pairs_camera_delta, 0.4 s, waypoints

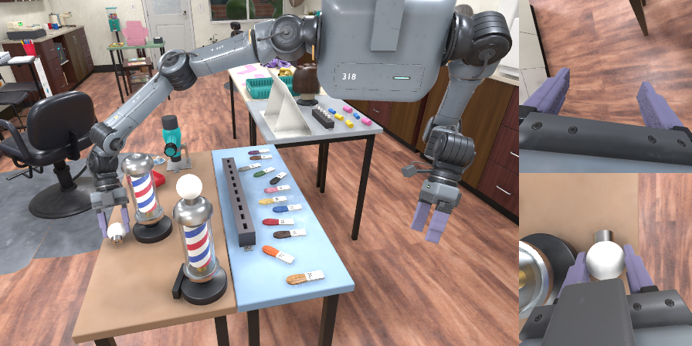R -422 171 944, 20 98 -1, -94 19 -29, 50. L 406 143 786, -27 96 12, 15 -8 98, 94. Camera 641, -2 -87 -50

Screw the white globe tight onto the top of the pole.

R: position x=-23 y=-137 z=-68 rotation rx=+3.7 ry=-7.7 rz=+7.2 grip=-5 | L: position x=-1 y=+0 z=+0 rotation rx=+0.0 ry=-0.1 rz=+0.0
